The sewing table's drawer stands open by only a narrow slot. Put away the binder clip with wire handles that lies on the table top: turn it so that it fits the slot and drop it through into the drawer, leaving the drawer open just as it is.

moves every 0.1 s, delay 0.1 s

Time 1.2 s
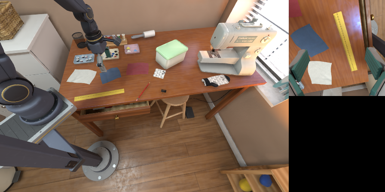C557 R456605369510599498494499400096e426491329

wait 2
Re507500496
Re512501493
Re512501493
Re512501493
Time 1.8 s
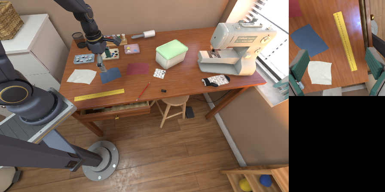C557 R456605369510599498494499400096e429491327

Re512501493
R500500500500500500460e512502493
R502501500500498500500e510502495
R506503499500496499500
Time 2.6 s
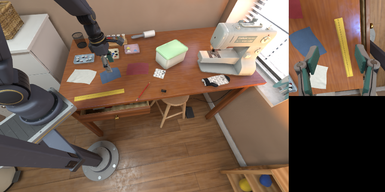C557 R460608368514599499506499400060e437493324

R522509498501484494500
R523509498502484494500
R522509498502483495500
R522509499502483495500
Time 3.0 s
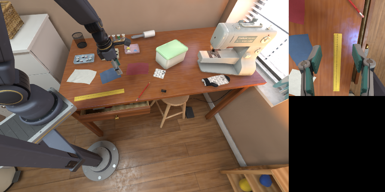C557 R470612368521597506531499405056e441495325

R522509499503484494500
R522509498504484495500
R522509498504484495500
R522509499503484495500
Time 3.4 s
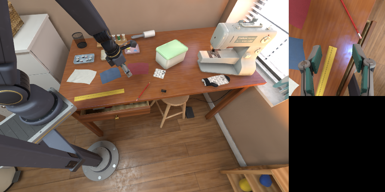C557 R480616367526595516554500416056e445497326

R522509499503484496500
R525509498504484496500e507510514
R529511498503484497500e517514508
R536514498501485499500e527519501
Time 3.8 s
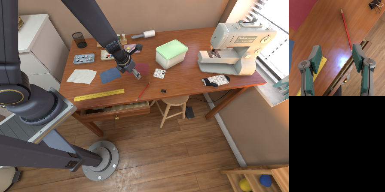C557 R490621366526592528573500432056e449501331

R541517497500486500500
R544519496499485500500
R546520495498485501500
R546520495498486501500
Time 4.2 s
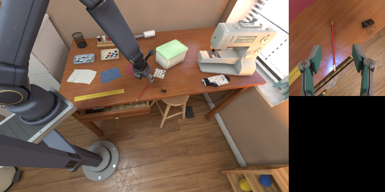C557 R508628365519592534587500451056e461512334

R542521496498488500500
R538522497498489499500
R530522498499490499500
R522522498499493499500
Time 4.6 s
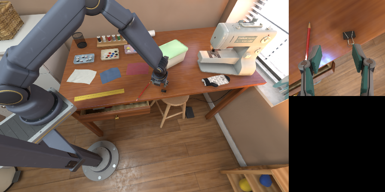C557 R526638363510594533595501469056e472528338

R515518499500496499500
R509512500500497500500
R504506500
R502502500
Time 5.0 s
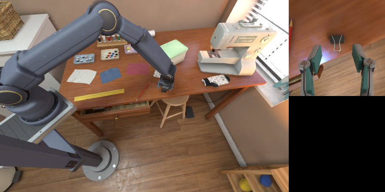C557 R533646362507594533597501478056e477539338

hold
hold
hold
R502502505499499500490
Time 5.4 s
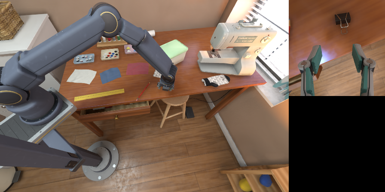C557 R534646362507594533597500478056e478540338

R504506509498497500500
R506509514496496500500
R507512517495496501500
R506513516496496501500
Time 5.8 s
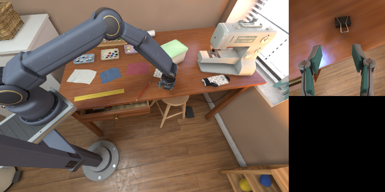C557 R535649366506595530598500482053e477544341

R504513512497497500500
R502511507
R501508503
R501504501500500500500
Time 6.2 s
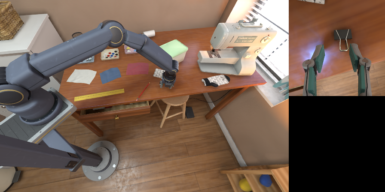C557 R537654371504597526599500486046e477553345

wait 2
R500500499500500500479
hold
R500500500
hold
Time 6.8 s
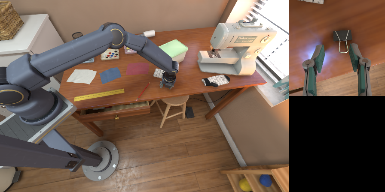C557 R537655371503597525599500486046e478555345

hold
hold
hold
hold
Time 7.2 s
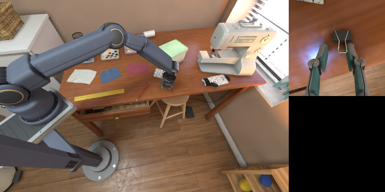C557 R537655372503597525599500486029e478555345

hold
hold
R500500500500500500525
hold
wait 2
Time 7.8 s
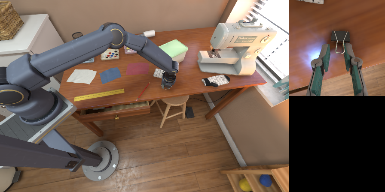C557 R537655372503597525599500486028e478555345

hold
hold
hold
hold
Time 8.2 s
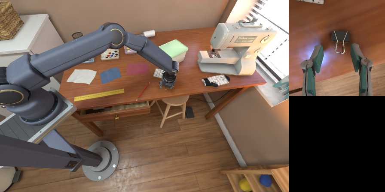C557 R537655372503597525599500486050e478555345

R501500501
R502500504500502500500
R503500507500504500500
R505500511500506500500
R505500511500506500500
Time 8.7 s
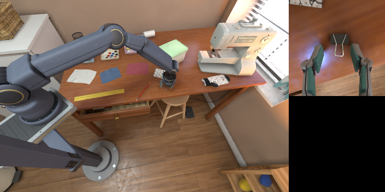C557 R538655373504597525599500483050e477556346

R503500509500504500500
R503500505500503499500
hold
R500500500500500500500
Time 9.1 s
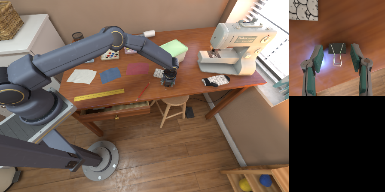C557 R540655377506597525597500476050e476558348

hold
R500500500500500500475
hold
hold
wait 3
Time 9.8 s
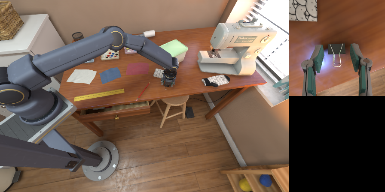C557 R540655377506597525597500476046e476558348

hold
hold
hold
hold
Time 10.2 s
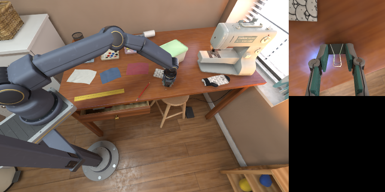C557 R540655377506597525597500476032e476558348

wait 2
R500496500
R500492500
R499486499500501500500
R497482498501504500500
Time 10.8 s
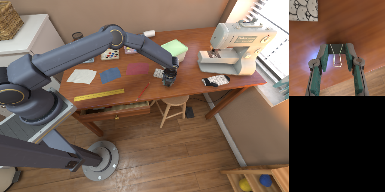C557 R540654377506597525597500476031e476557348

R493485496501508500500
R489491493501512500500
R486495491501516500500
R485497490501518500500
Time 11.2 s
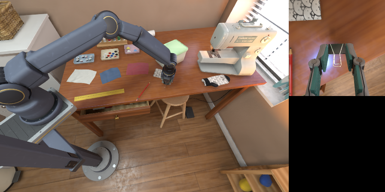C557 R537647375510596525593500465031e473547349

R484498489501518499500
R484499489501518499500
R484499489501518499500
R485499489501518499500
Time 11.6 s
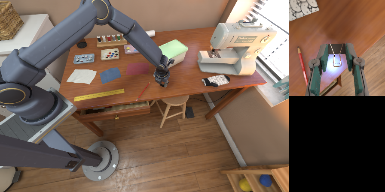C557 R530646370518595524580500440031e469538351

R485498489501518499500
R484498489501518499500
R484499490501518499500e495486494
R485499489501518499500
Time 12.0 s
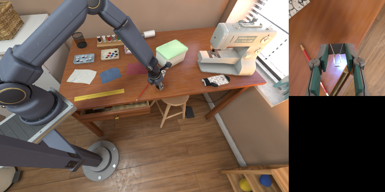C557 R523646365526595519560500420032e465531350

R485499489501518499500
R484499488500519499500e508487477
R483499488500519499500e516488464
R484498489501518499500
